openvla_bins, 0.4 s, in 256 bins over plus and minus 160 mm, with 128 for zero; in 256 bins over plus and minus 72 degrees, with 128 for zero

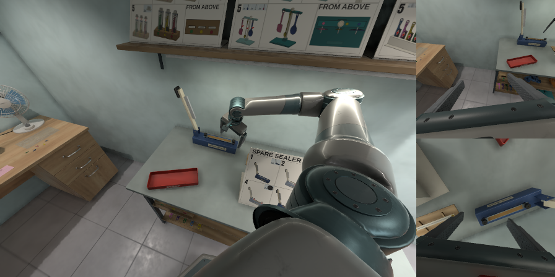R 133 -2 822, 2 51 86, -67 -63 39, 128. L -595 229 324, 8 -6 99, 100 -4 -9, 128. Base. Head -36 43. Camera 733, 0 -73 -68

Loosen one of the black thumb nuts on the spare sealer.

150 124 173 108 165 172 103 128 128 128 128 128 128 255 128 128 128 128 128
